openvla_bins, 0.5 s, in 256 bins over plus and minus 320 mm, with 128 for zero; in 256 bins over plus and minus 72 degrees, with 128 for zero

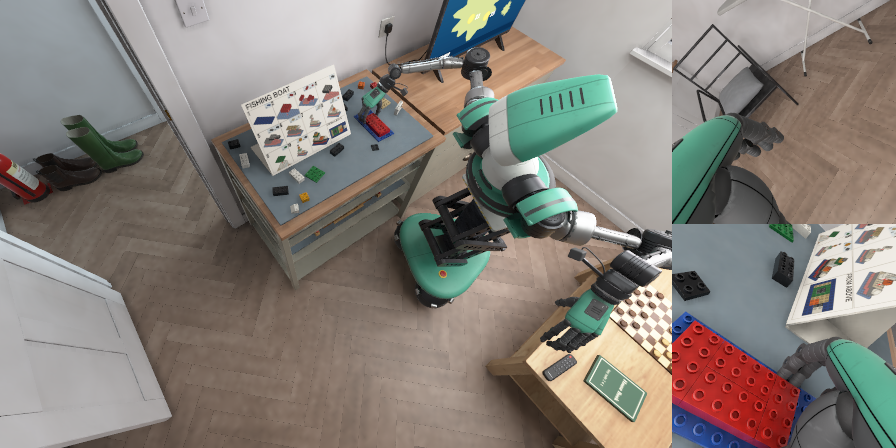R 161 -506 1422, -6 46 89, -83 46 -30, 66, tips 13 5 124, 23 85 125, 6 86 125, -10 43 56, -22 41 51. L 570 254 786, -4 47 88, 58 -71 41, 96, tips 15 12 123, 21 -106 124, 4 -106 125, -13 -107 122, -28 -104 102. Base. Camera 1054, 4 -46 -88

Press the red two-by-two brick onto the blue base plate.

128 126 124 128 128 128 182 129 130 128 128 128 128 128 128 128 128 127 131 129 127 130 128 128 128 128 128 128 255 128 128 128 128 128 128 128 128 128 128 128 128 128 128 128 128 128 128
